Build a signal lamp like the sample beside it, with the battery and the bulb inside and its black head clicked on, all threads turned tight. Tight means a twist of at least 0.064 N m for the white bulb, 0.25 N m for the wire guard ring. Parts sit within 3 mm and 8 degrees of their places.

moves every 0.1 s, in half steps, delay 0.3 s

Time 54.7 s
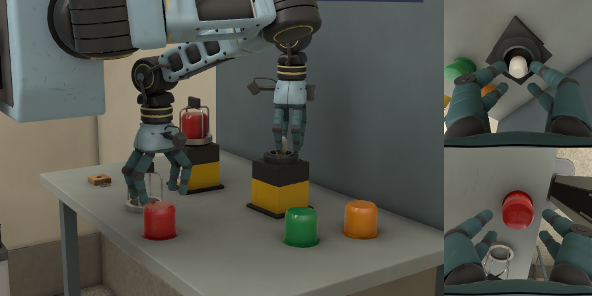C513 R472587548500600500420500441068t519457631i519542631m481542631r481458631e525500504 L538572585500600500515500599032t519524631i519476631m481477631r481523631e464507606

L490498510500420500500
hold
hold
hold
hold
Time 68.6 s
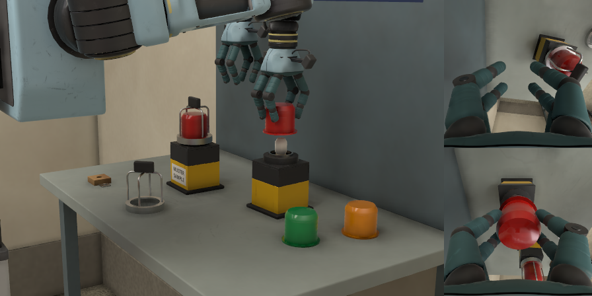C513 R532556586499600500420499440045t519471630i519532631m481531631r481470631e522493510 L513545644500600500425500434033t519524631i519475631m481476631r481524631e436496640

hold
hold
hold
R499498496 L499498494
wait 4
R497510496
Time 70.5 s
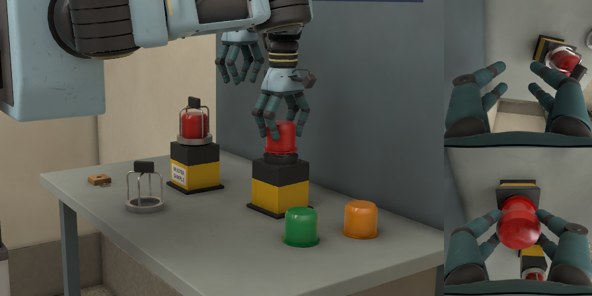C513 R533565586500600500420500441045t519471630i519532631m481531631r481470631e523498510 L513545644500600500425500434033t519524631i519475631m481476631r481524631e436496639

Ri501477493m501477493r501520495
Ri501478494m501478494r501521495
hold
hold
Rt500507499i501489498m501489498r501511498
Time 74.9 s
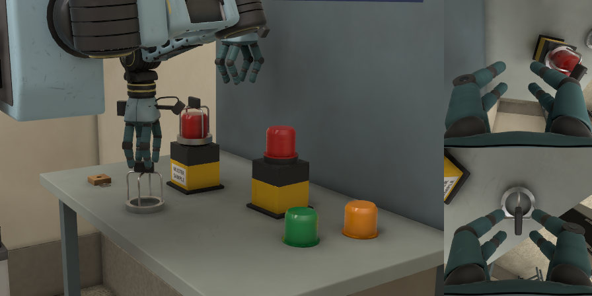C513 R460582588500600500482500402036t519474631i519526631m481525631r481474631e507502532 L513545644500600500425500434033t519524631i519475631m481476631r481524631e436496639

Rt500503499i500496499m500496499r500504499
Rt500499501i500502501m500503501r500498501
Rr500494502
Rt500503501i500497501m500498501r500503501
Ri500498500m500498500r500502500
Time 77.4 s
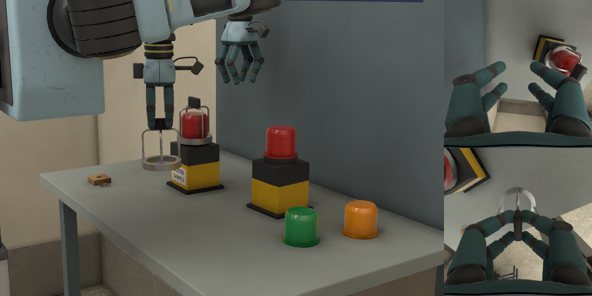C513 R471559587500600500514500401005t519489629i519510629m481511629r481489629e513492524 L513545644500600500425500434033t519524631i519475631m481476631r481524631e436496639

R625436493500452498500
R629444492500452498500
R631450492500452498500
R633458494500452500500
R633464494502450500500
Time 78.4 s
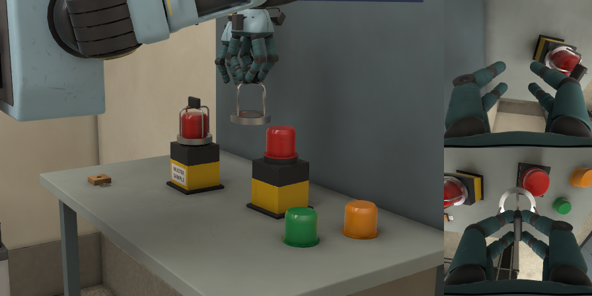C513 R520536586499600500571501429005t519489629i519510629m481511629r481489629e521488510 L513545644500600500425500434033t519524631i519475631m481476631r481524631e436496639

hold
hold
Rt500522487m500464472
hold
hold
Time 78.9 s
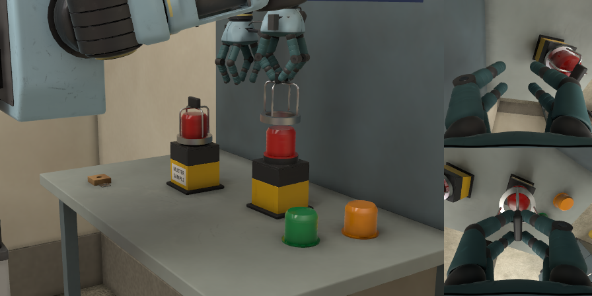C513 R533536586499600500584500446005t519489629i519510629m481511629r481489629e521490510 L513545644500600500425500434033t519524631i519475631m481476631r481524631e436496639

R499504494
R499510492
R501520492
R499530492
R499542494
R499552496
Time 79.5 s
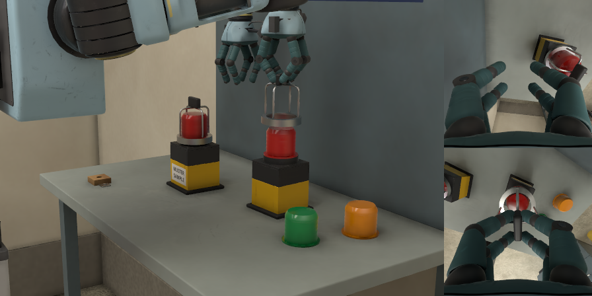C513 R533537586500600500585500447005t519489629i519510629m481510629r481489629e522490510 L513545644500600500425500434033t519524631i519475631m481476631r481524631e436496639

R499556496
R497556496
R497548496
R497540496
R498530498
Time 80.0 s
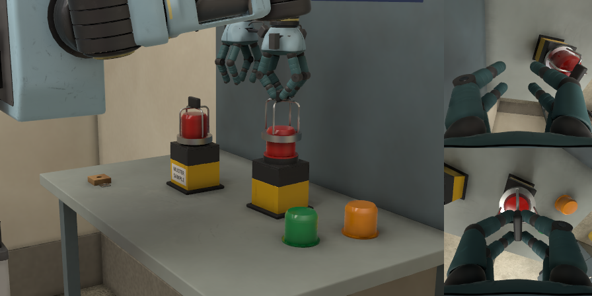C513 R533546585500600500585500447005t519489629i519510629m481510629r481489629e523494509 L513545644500600500425500434033t519524631i519475631m481476631r481524631e436496639

R497522496
R498514498
R500510498
R500506498
hold
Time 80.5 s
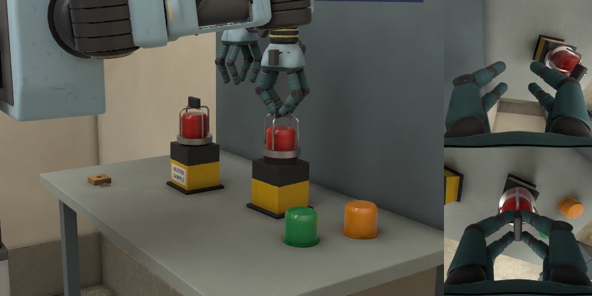C513 R533554585500600500585500447005t519489629i519510629m481510629r481489629e523497509 L513545644500600500425500434033t519524631i519475631m481476631r481524631e436496639

R497500496
hold
R499500494502500500500
hold
hold
Rt500522488i499465473m499464472r499536472
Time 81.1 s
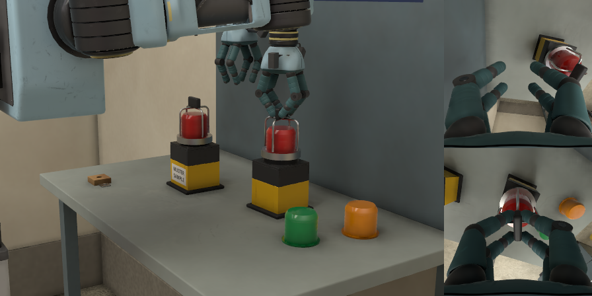C513 R533555586500600499585500447005t519489629i519510629m481510629r481489629e523498509 L513545644500600500425500434033t519524631i519475631m481476631r481524631e436496639

R499500494500504500500
R499500496500528500500
R499500496500556500500
R498500498502580500500
R498500498502588500500
R498500498502568500500
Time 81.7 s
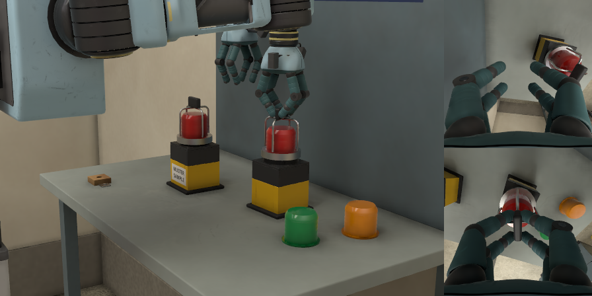C513 R533555586500600500583500444005t519489629i519510629m481510629r481489629e523498509 L513545644500600500425500434033t519524631i519475631m481476631r481524631e436496639

hold
hold
hold
hold
hold
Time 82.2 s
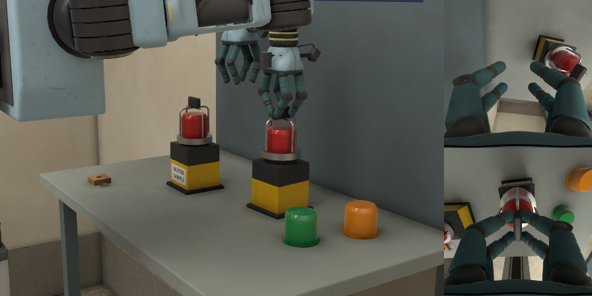C513 R533555586500600500549500413005t519489629i519510629m481510629r481489629e523498509 L513545644500600500425500434033t519524631i519475631m481476631r481524631e436496639

R500500498500526500500e497494505
R500500498500556500500
R500500498500592500500
R500500498500616498500
R500500498500630498500
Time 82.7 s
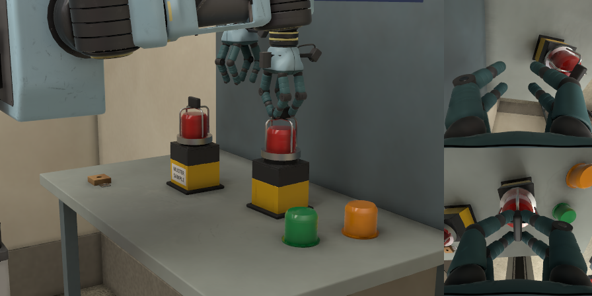C513 R533555586500600500545500411005t519489629i519510629m481510629r481489629e523497509 L513545644500600500425500434033t519524631i519475631m481476631r481524631e436496639

R500500498500638498500
R500500498500640500500
R500500498500642500500
R500500498500642500500
R500500498500642498500
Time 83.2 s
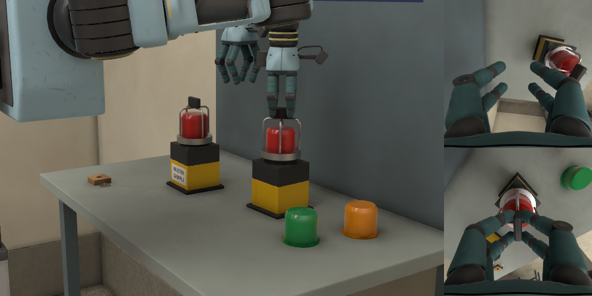C513 R533555586500600500475500403005t519489629i519510629m481510629r481489629e523496509 L513545644500600500425500434033t519524631i519475631m481476631r481524631e436496639

R500498498500640498500
R500498498500640500500
R500498498500640500500
R500498498500642500500e495490507
R499498496500642500500
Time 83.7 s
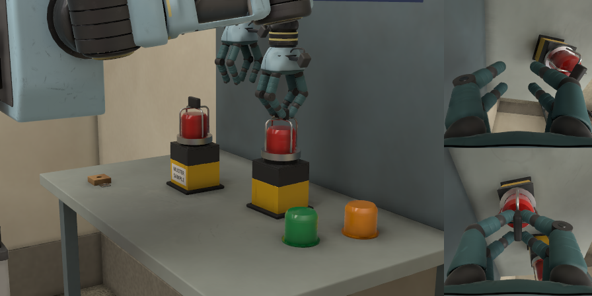C513 R533555586500600500411500455005t519489629i519510629m481510629r481489629e523495510 L513545644500600500425500434033t519524631i519475631m481476631r481524631e436496639

R499498496500640500500
R499498496500628500500
R499498496500610500500
R499498496500576500500
hold
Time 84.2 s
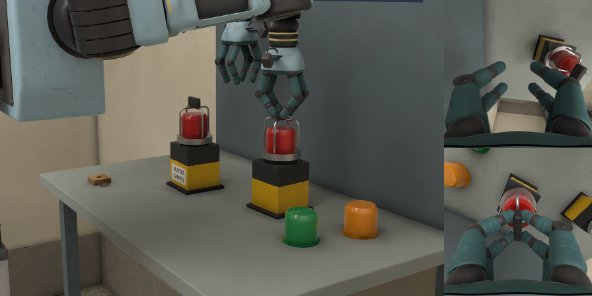C513 R533555586500600500411500546005t519489629i519510629m481510629r481489629e522493510 L513545644500600500425500434033t519524631i519475631m481476631r481524631e436496639

Rt500521489i499465474m499464472r499536473
hold
hold
Ri499465474m499464471r499536472
Rt500516492i499472482m499471480r499529481
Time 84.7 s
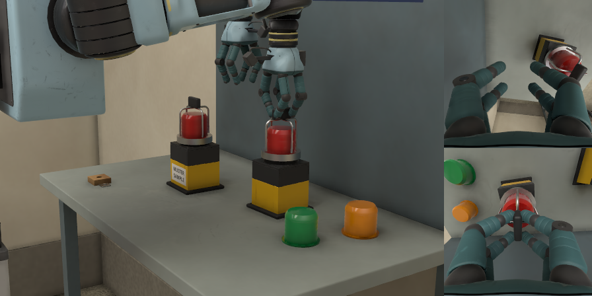C513 R533555586500600500452500587005t519489629i519510629m481510629r481489629e522492510 L513545644500600500425500434033t519524631i519475631m481476631r481524631e436496639

Rt500506498i500490495m500489495r500511495
R497496496500498500500t500499500i500501500m500501500r500499500
R497496496500486500500t500497500i500503500m500503500r500497500
R497498496500470500500t500495500i500504500m500504500r500495500
R499498496500444500500t500484501i500515501m500515501r500485501
R500498498500418500500t500486501i500518501m500515501r500484501
R500498498500390500500i500513501r500489501
R498500498500370500500i500505501m500506501
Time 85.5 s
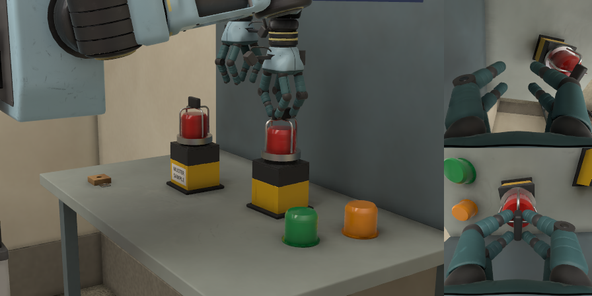C513 R533555586500600500448500585013t519485629i519514629m481514629r481485630e522492510 L513545644500600500425500434033t519524631i519475631m481476631r481524631e436496639

R497500496500358500500
R497500496500352500500
R499498496500350500500
R499500496500348500500
R498498498500348500500
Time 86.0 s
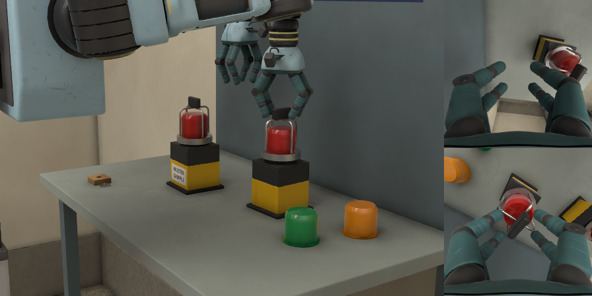C513 R533555586500600500405500531041t519472630i519529631m481529631r481472631e523494510 L513545644500600500425500434033t519524631i519475631m481476631r481524631e436496639

R498500498500346498500
R498498498500346498500
R500498498502348500500e499500504
R499498496500348500500
R499500496500350500500
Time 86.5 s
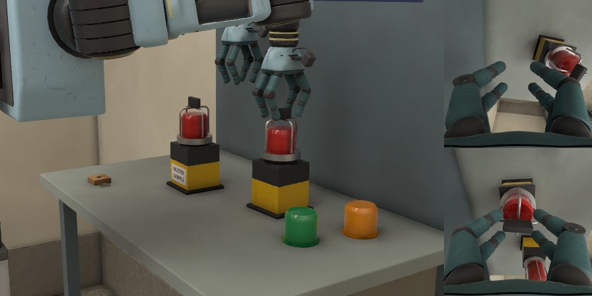C513 R533555586500600500417499444041t519472630i519529631m481529631r481472631e523496510 L513545644500600500425500434033t519524631i519475631m481476631r481524631e436496639

R499498496500362500500
R497498496500382500500
R498498498502418500500
hold
hold
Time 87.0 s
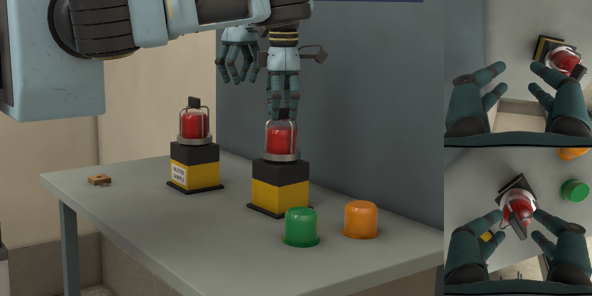C513 R533555586500600500504500400041t519472630i519529631m481529631r481472631e523496510 L513545644500600500425500434033t519524631i519475631m481476631r481524631e436497639

R499500496500494500500
hold
hold
Rt500505501i500494500m500494500r500505501
R498498498500502500500t500511501i500488500m500488500r500511501
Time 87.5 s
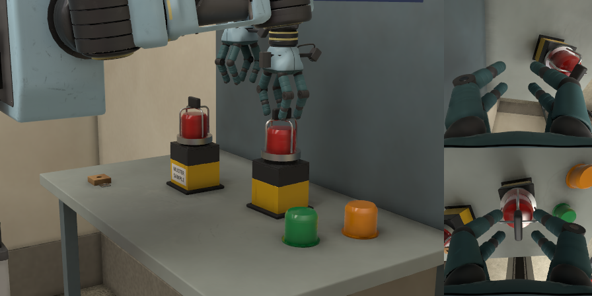C513 R533555586500600500547500412041t519472630i519529631m481529631r481472631e523497509 L513545644500600500425500434033t519524631i519475631m481476631r481524631e436497639

R498498498500514500500t500511500i500488500m500488500r500512500
R497498496500530500500t500513500i500487500m500487500r500513500
R497500496500556500500t500504499i500494498m500494498r500507498
R499500496500582500500t500513494i500480491m500480491r500520491
R499500496500610500500t500504498i500495498m500494498r500506498
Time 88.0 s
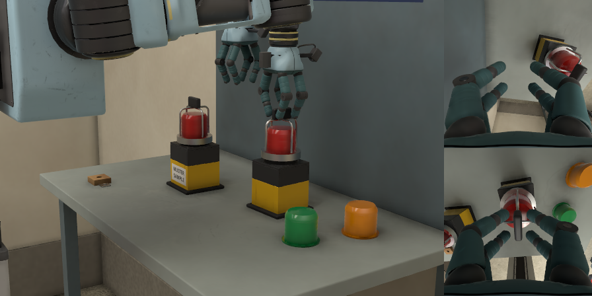C513 R533555586500600500544500410020t519482631i519518631m481519631r481481631e523497509 L513545644500600500425500434033t519524631i519475631m481476631r481524631e436497639

R500498498500630500500t500515494i500481491m500479490r500519491
R497498496500644500500t500524488i500468480m500466479r500532480
R499500496500650500500t500528483i500462472m500460471r500538472
R499500496500652500500
R499498496500652500500t500527484
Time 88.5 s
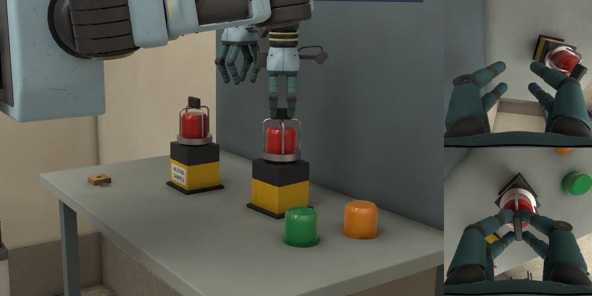C513 R533555586500600500483500401006t519488630i519510629m481513630r481490629e523496509 L513545644500600500425500434033t519524631i519475631m481476631r481524631e436497639

R499500496500652500500
R497500496500652500500r500537472
R497500496500654500500
R497500496500654500500
R497500496500654500500e495488507
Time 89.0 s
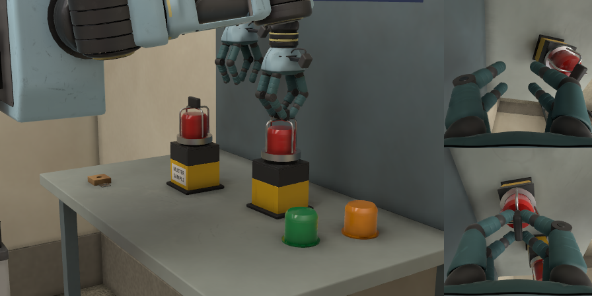C513 R533555586500600500407500462005t519489629i519510629m481512630r481491629e523495509 L513545644500600500425500434033t519524631i519475631m481476631r481524631e436497639

R497500496500650500500 Le506496497
R497500496500638500500
R499500496500618500500
R499500496500582500500
hold
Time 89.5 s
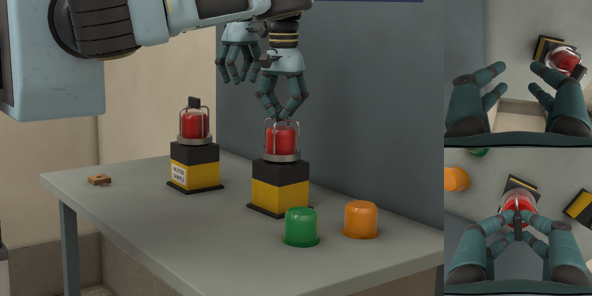C513 R533555586500600500414500551005t519489629i519510629m481512630r481491629e522493510 L513545644500600500425500434033t519524631i519475631m481476631r481524631e436496639

hold
hold
hold
hold
R498498498t500520489i500470480m500469480r500530480
